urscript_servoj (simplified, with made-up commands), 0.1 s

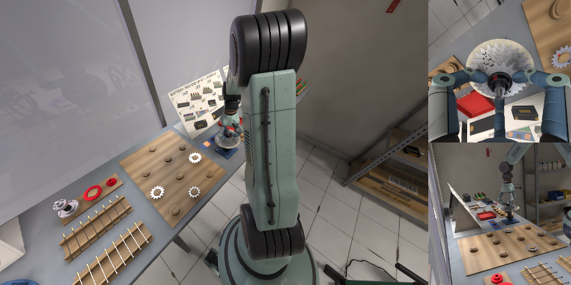R joints 45 20 110 7 45 -76, 312 -321 120, 0 0 -100, 90 45 0, 47, tips 0 -31 132, 27 16 133, -27 16 132. Torso joints 280. Base. Camera 22 149 673, 42 -52 -74, -77 -63 0
servoj([0.7840, 0.3504, 1.9188, 0.1271, 0.7813, -1.3324])
rq_move(171)
set_thumb([0.000, -0.031, 0.132])
set_index([0.027, 0.016, 0.133])
set_middle([-0.027, 0.016, 0.132])
set_torso([0.280])
set_base([0.000, 0.000, 0.0000])

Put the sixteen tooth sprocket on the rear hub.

servoj([0.7844, 0.3477, 1.9178, 0.1267, 0.7850, -1.3320])
set_base([0.000, 0.000, 0.0001])
